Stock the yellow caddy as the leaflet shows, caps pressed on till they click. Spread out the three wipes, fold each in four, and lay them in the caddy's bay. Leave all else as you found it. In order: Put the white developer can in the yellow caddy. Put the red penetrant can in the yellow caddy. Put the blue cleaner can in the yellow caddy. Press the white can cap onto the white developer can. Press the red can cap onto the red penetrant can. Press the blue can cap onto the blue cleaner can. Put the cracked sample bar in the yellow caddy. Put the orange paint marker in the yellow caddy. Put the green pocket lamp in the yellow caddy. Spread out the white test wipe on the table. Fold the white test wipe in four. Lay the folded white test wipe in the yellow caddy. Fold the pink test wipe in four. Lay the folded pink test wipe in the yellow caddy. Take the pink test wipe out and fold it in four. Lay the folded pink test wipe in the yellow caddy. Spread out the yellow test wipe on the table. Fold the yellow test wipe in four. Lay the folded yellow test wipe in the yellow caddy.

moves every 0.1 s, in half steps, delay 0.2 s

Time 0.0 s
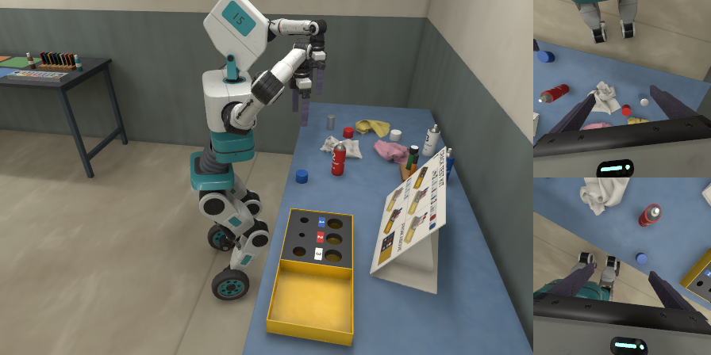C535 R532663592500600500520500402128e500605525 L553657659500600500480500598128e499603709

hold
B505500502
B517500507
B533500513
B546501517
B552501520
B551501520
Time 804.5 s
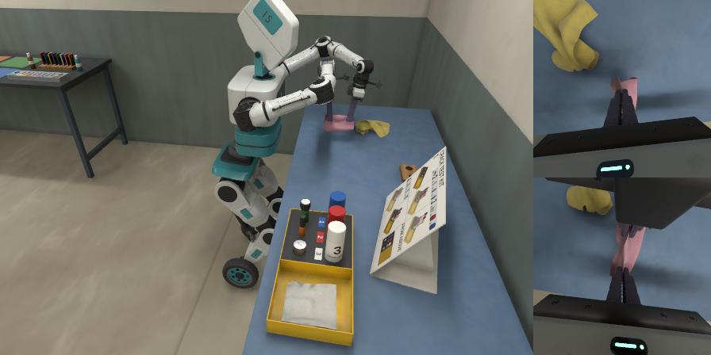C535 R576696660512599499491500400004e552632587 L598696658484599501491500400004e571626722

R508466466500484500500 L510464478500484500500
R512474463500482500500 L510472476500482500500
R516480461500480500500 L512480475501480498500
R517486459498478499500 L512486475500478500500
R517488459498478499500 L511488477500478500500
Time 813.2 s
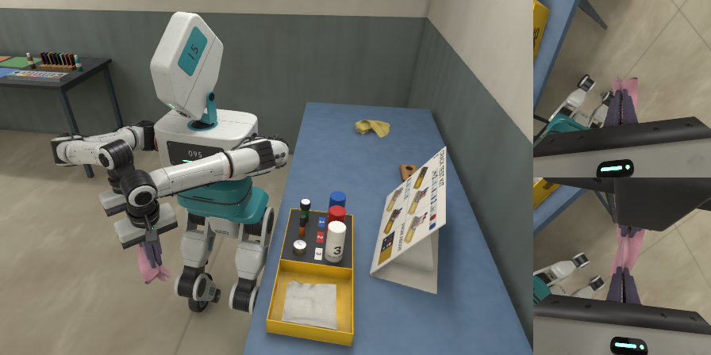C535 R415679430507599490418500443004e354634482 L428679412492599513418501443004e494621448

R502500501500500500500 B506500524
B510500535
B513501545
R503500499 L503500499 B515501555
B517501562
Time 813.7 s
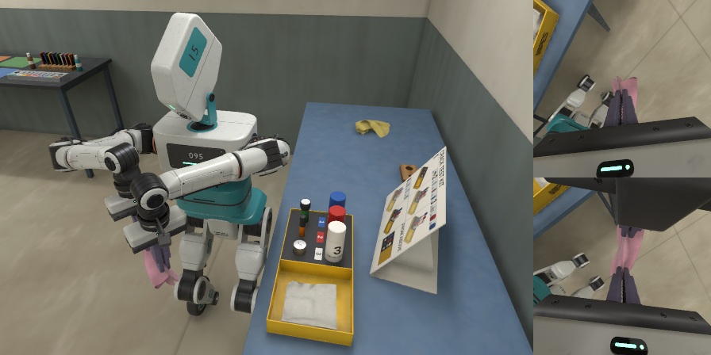C535 R424679425508599490423500436004e360634468 L438679408490599512423500436004e503621449

B518501568
B520501573
B520501576
B521502577
L502498501 B520502576
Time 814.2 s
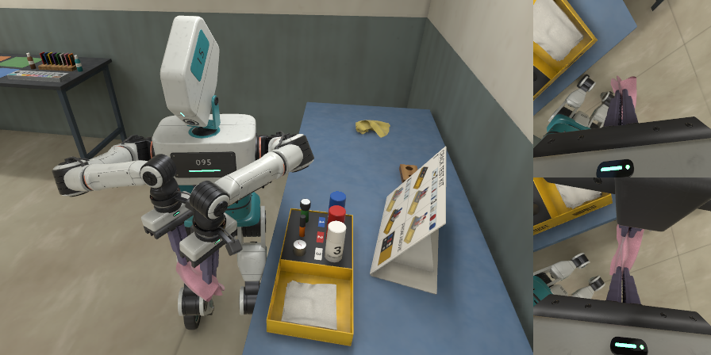C535 R454679412510599493442500419004e382634437 L472679399487599509442500419004e525621456

R502500501500498500500 B520501574
B518501570
B517501564
B515501557
L498500499 B513501548
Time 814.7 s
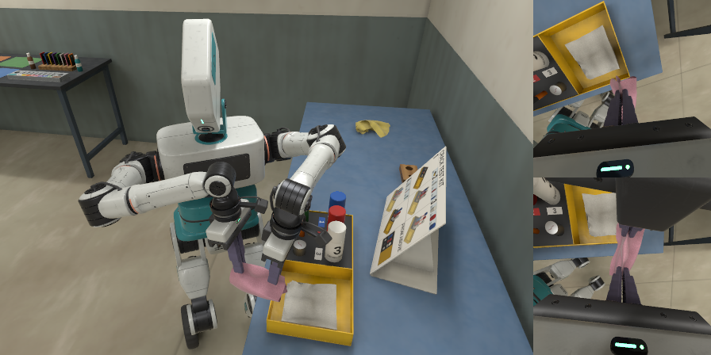C535 R489679408511599496467500405004e413634412 L510679400485599505467500406004e544621469

R498500499 B510500539
B508500528
L497500501 B505500517
R497498498 L498500499
R496498500500502500500
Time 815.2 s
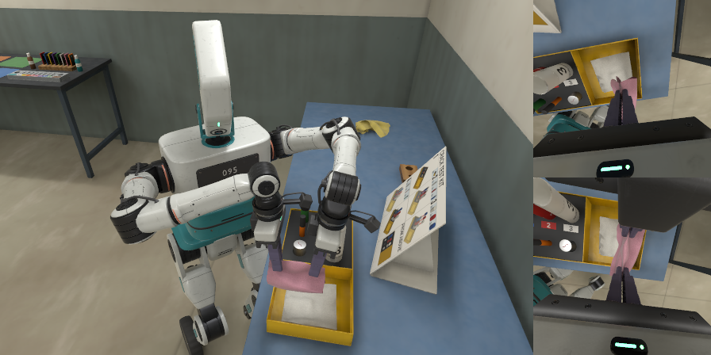C535 R508679409512599498482500402004e430634403 L530679405485599503481500402004e552621477

hold
R500500500500500500500 L500500500
hold
hold
hold
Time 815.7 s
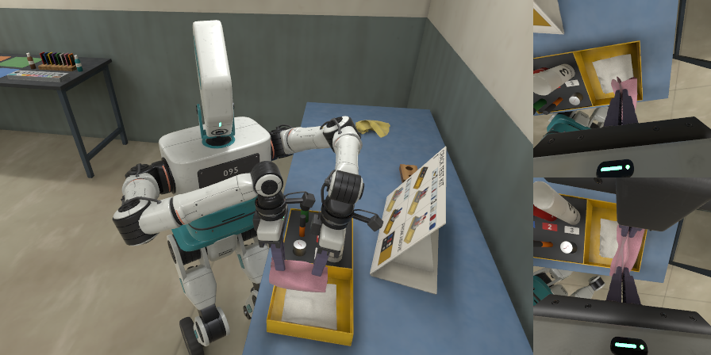C535 R508679409512599498482500402004e429634403 L530679405485599503482500402004e552621477

R505504503 L505504503
R512510507 L511510509
R521518515 L521518515
R527524521 L528524519
R532528521 L532528521
R532530521 L534528522
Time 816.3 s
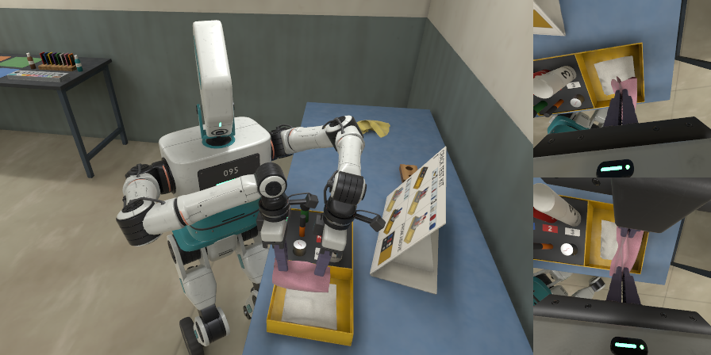C535 R512681412512599498482500402004e433636404 L534681408485599503482500402004e557622480

R530532520 L532530521
R524534519 L525534517
R516538512 L516538512
R508540507 L510540506
R502540504 L505540503
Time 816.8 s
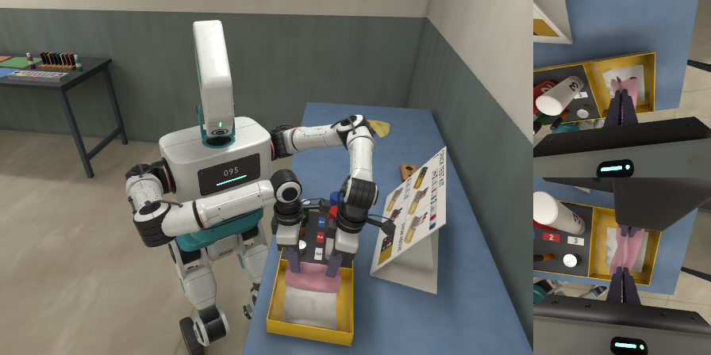C535 R520690417512599498482500402004e440640405 L542690413485599503482500402004e564625485

R501542503 L501542503
R499542502 L501542503
R500540500 L502540501
R500536500 L500536500
R499532502 L500530500
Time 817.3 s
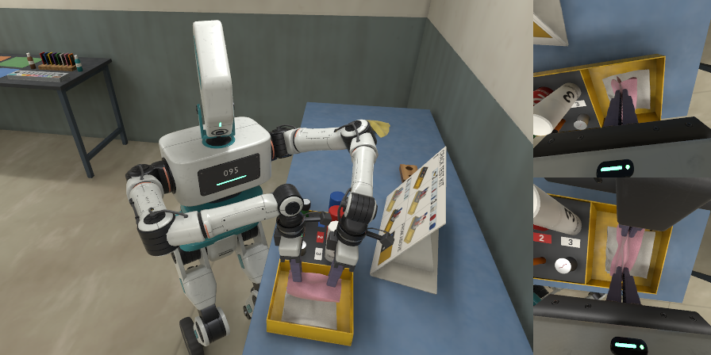C535 R520702418512599498482500402004e439645404 L542702414485599503482500402004e567629485

R499522502 L500522500
R500512500 L501512503
L502504501
R499502502
L498500499
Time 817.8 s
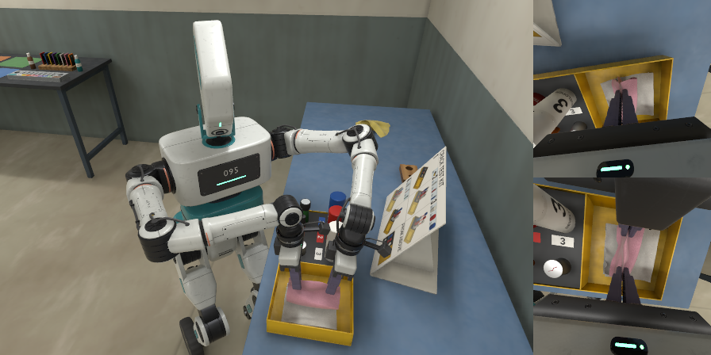C535 R520708418512599498482500402004e439648403 L543708414485599503482500402004e568631485

R500500500
hold
hold
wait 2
R498504499 L501504498
R499510497 L500510496
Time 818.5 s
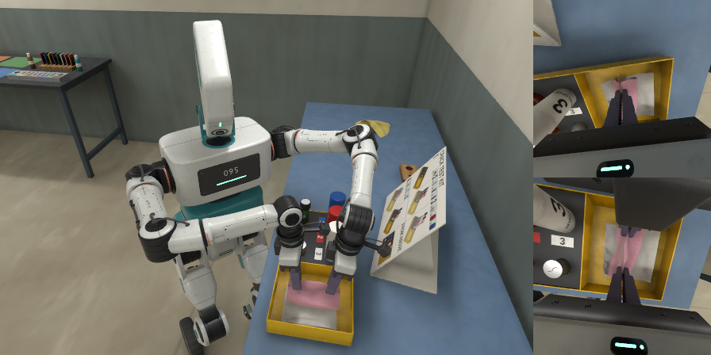C535 R520708418512599498482500402004e439648403 L542708414485599503482500402004e567631485

R499514495 L499512495
R498512492 L500512493
R499510490 L499512490
R498508487 L499510490
R498508487 L500508488
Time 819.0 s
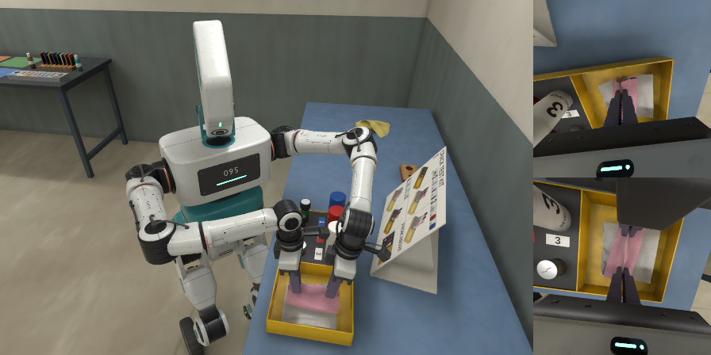C535 R520711416512599498482500402004e439650403 L542711412485599503482500402004e567633483

R497508489 L498506487
R497508489 L497506489
R499506490 L498506492
hold
L501500498
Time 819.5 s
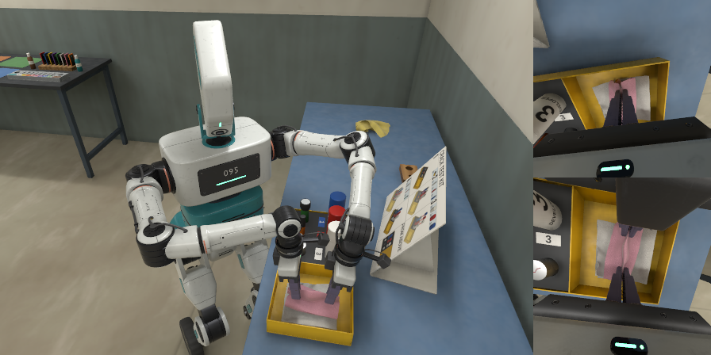C535 R520713413512599498482500402004e438651402 L542713410485599503482500402004e565635480

hold
R498500499
hold
R499502502 L500502500
R501504505 L501504505
R502508508 L502508508
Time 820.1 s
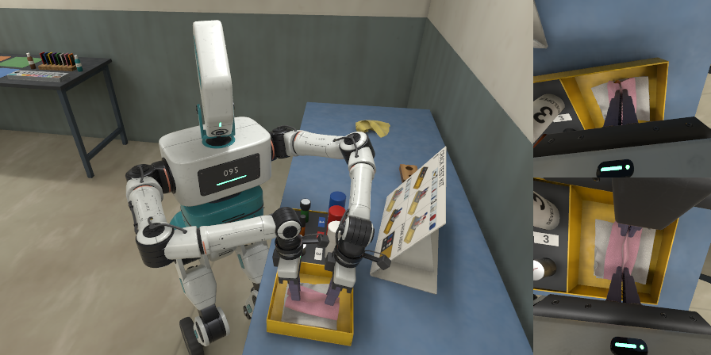C535 R519713413512599498482500402004e437651402 L542713409485599503482500402004e565635480

R501508510 L502508508
R501508510 L501510510
R501510510 L502508508
R500510507 L503510506
R501512503 L501512505
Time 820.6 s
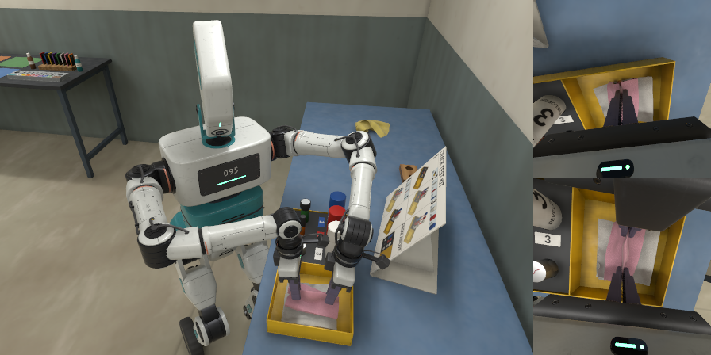C535 R520715416512599498482500402004e438652402 L542715412485599503482500402004e567635482

R500512500 L501512503
R500512500 L500512500
R500508500
L500504500
hold
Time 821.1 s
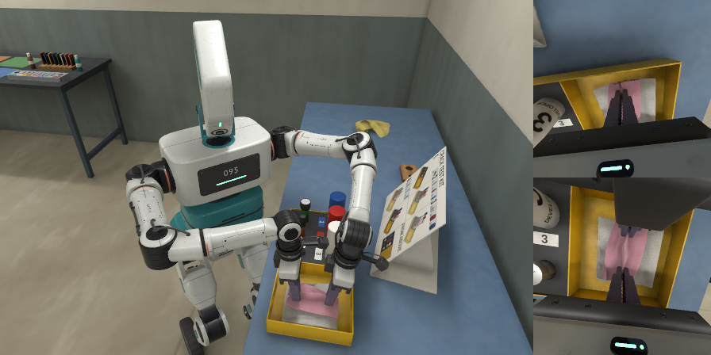C535 R520718416512599498482500402004e439653402 L542718412485599503482500402004e567636482

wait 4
R500502500500500500510 L501502498500500500510
hold
L502504501
hold
L500502500
R500500500
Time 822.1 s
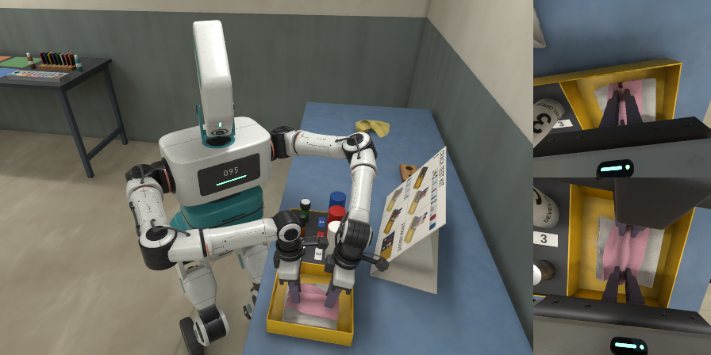C535 R520718416512599498482500402014e438653402 L542718412485599503482500402014e567636482

hold
R500502500
hold
hold
L500502500
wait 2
R500502500 L500504500
R500504500
R500506500 L500506500
R500508500 L500508500
hold
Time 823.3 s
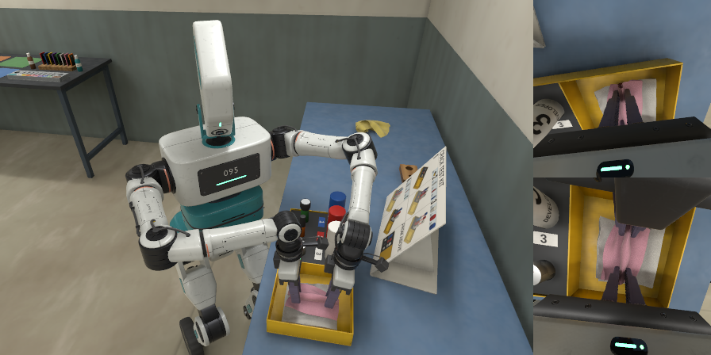C535 R520719416512599498482500402014e438654402 L542719412485599503482500402014e567637482

R498506499 L500504500
hold
hold
hold
hold
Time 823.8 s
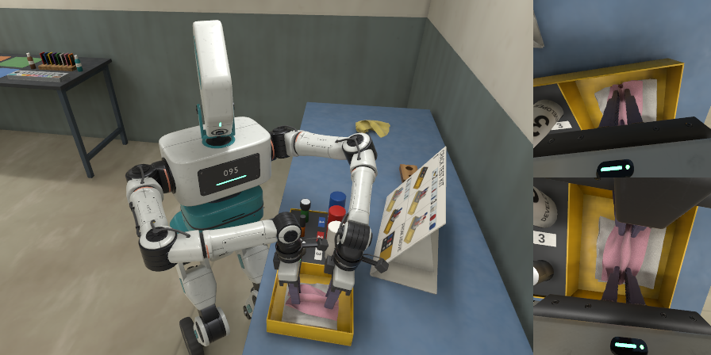C535 R520720416512599498482500402014e438654402 L542719412485599503482500402014e567637482

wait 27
R500502500500500500516 L500504500500500500516
hold
L500502500
hold
hold
hold
R500500500500500500517 L501500498500500500516
hold
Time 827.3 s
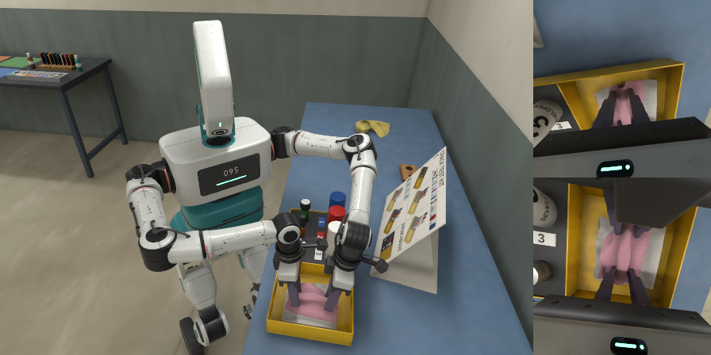C535 R520720416512599498482500402030e438654402 L542720412485599503482500402030e567637482

L500502500
hold
L500500500
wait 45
R500502500500500500516 L500500500500500500516
hold
hold
hold
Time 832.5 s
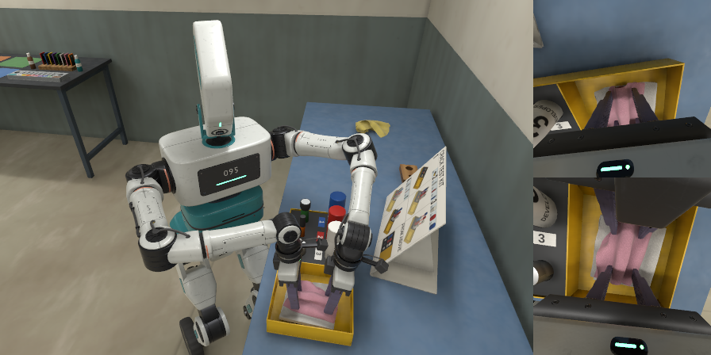C535 R520720416512599498482500402047e438654402 L542720412485599503482500402046e567637482

hold
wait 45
R500500500499500502515 L500502500500500500516
hold
hold
hold
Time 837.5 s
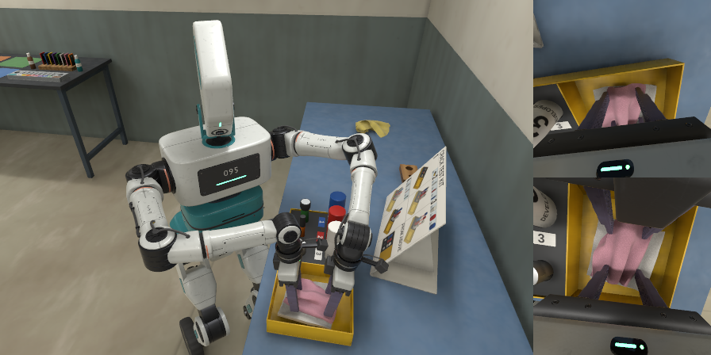C535 R520720416512599498482500402063e438654402 L542720412485599503482500402062e567637482

hold
hold
hold
hold
hold
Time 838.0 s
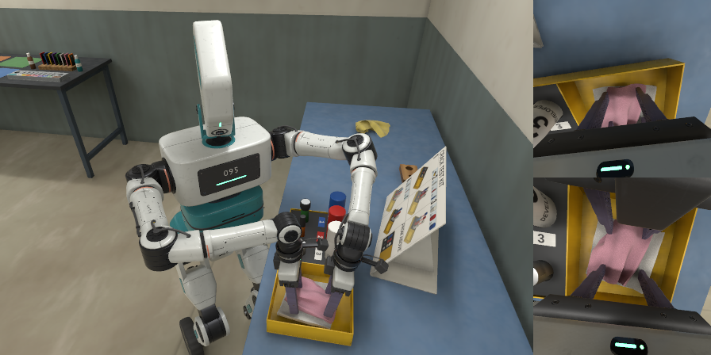C535 R520720416512599498482500402077e438654402 L542720412485599503482500402078e567637482

hold
R500498500 L500496500
R500492500 L500490500
R500484500 L500484500
R500478500 L500478500
R500472500 L500472500e495480504
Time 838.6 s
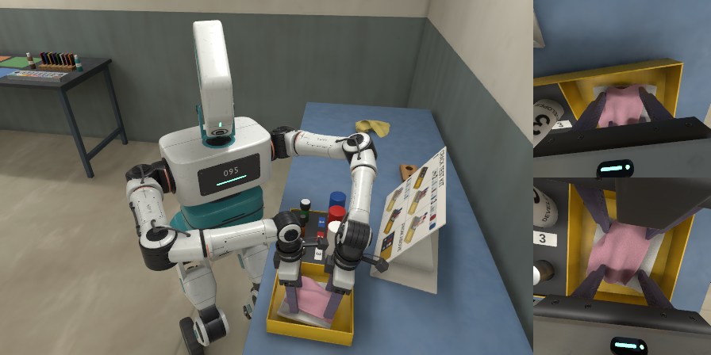C535 R520718416512599497482500402077e438653402 L542718412485599503482500402078e567636482

R501466498 L500466500
R501460498 L499460497
R500456500 L499456497
R498456499 L501454498
R501458498 L498460499
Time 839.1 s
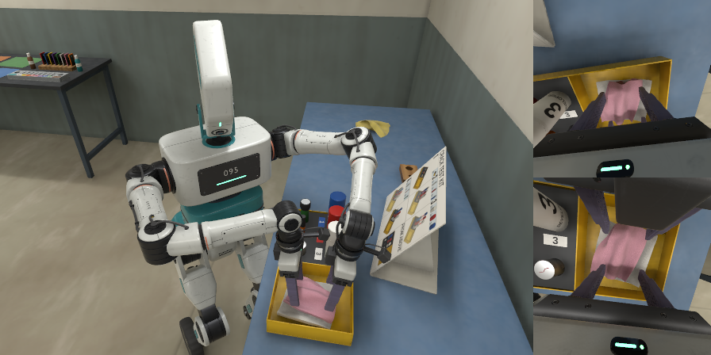C535 R520708416512599498482500402077e439648403 L542708412485599503482500402078e566631483

R501472498 L498472499
R501484498 L500484500
R500494500 L500492500
hold
hold
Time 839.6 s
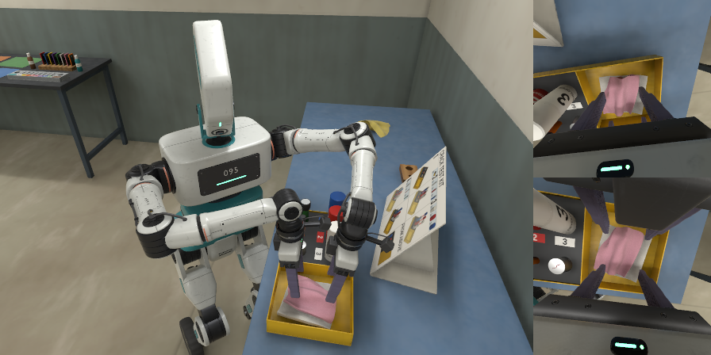C535 R520701416512599497482500402077e439645404 L542701412485599503482500402078e565629484

R500500500
R500500500500500500475 L500502500500500500474
R501506503500502500500 L500506500500502500500
R500514507500508500500 L502514501500508500500
R502522513500514500500 L501522503500514500500
R504528516500516500500 L499528502500516500500
R504532516501518498500 L501534503500518500500
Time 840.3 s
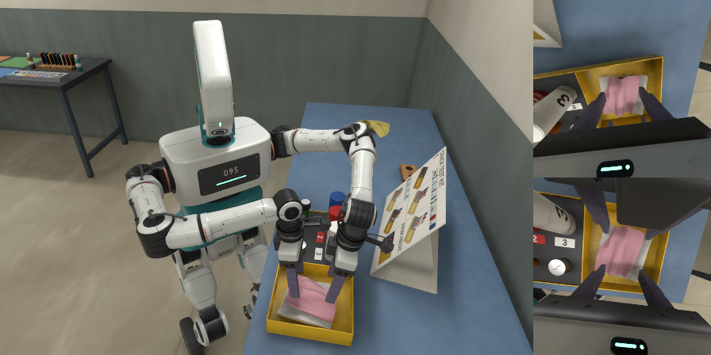C535 R520703416512599497479500402067e439645404 L542702412485599503479500402074e565629483

R503534515501516498500 L501534503500518500500
R501534510500512500500 L501532503500512500500
R501530505 L499530502
R501528503500502500500 L500530500500502500500
R500526500 L500526500
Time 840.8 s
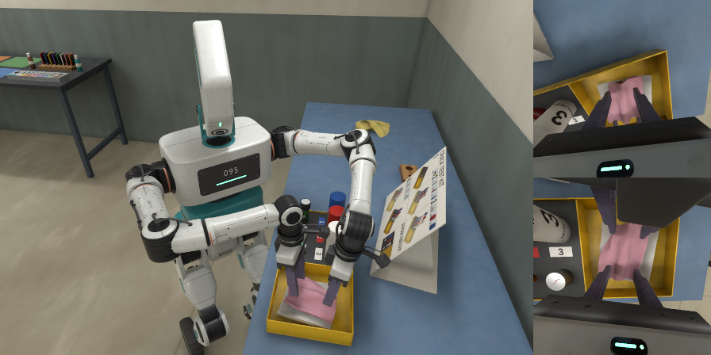C535 R521712420511599495464500407052e441650404 L542712413485599506464500407052e566635482

R500524500 L500522500
R500520500 L500520500
R500514500 L500514500
R500508500 L500508500
hold
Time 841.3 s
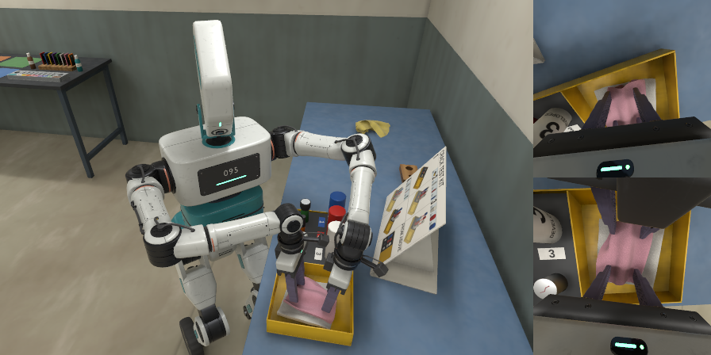C535 R521718421511599495464500407052e441653403 L542718413485599506464500407052e566637481

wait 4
R500502500 L500502500
hold
R500504500 L500504500
hold
hold
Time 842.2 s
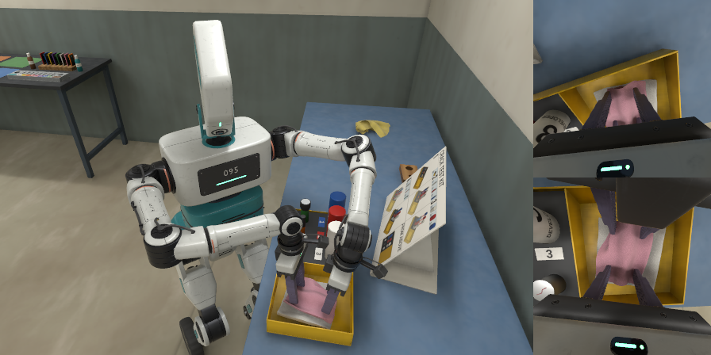C535 R521719421512599496464500407052e441653403 L542719413485599506464500407052e566638481

hold
R500500500500500500490 L500500500500500500490
R500500500500500500490 L500500500500500500490
R500502500500500500490 L500500500500500500490
hold
R501500498500500500490
